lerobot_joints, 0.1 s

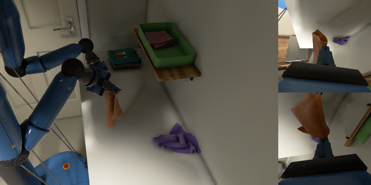R joints -38 -11 139 -14 -87 80, 415 -26 1145, 65 20 -73, 50 62 61, 4. L joints 10 -16 120 39 -89 -90, 399 131 1021, 31 -59 -75, 95 19 25, 3. Torso joints 842. Base. Camera 304 -658 1759, 24 68 -70, 96 -27 7
{"right_j1.pos": -37.7, "right_j2.pos": -11.2, "right_j3.pos": 139.1, "right_j4.pos": -14.2, "right_j5.pos": -86.9, "right_j6.pos": 79.8, "right_grip.pos": 5, "left_j1.pos": 10.5, "left_j2.pos": -15.8, "left_j3.pos": 120.0, "left_j4.pos": 39.3, "left_j5.pos": -89.5, "left_j6.pos": -89.7, "left_grip.pos": 3, "t1.pos": 841.7, "forward.pos": 0.0, "left.pos": 0.0, "turn_left.pos": 0.0}

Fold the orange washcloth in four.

{"right_j1.pos": -37.9, "right_j2.pos": -10.9, "right_j3.pos": 139.1, "right_j4.pos": -15.5, "right_j5.pos": -90.3, "right_j6.pos": 86.1, "right_grip.pos": 0, "left_j1.pos": 8.1, "left_j2.pos": -16.7, "left_j3.pos": 124.4, "left_j4.pos": 34.0, "left_j5.pos": -89.9, "left_j6.pos": -87.5, "left_grip.pos": 0, "t1.pos": 841.8, "forward.pos": 0.0, "left.pos": -0.1, "turn_left.pos": 0.0}
